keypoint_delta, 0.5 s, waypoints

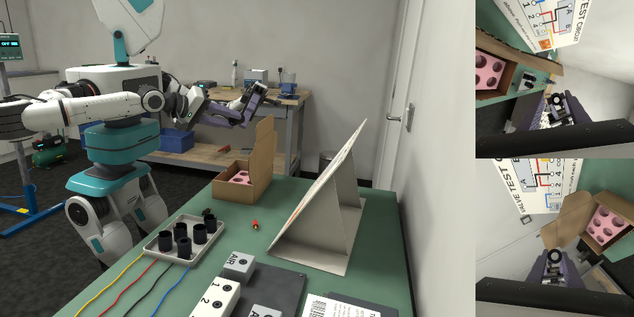R -14 221 968, 80 32 50, -53 76 37, 34. L 29 225 1026, -20 18 -96, 38 -89 -25, 52. Base. Camera 479, 0 33 94, 100 0 0

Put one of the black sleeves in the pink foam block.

R499501499494505505505491498 L477496472498504501501496498 B500500500
